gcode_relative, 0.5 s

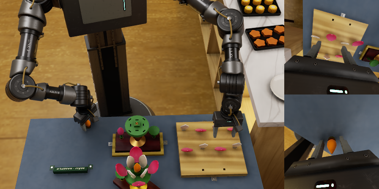R 347 -181 -6, 0 0 -100, 66 -75 0, 50. L 653 370 144, 12 -3 -99, -23 -97 0, 67. Base. Camera 1326 -138 1382, -61 14 -78, 25 97 -2

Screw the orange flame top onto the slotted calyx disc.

T1 G91 G1 X-0.5 Y0.0 Z-1.5 A0.0 B0.0 C-0.5 S21.4
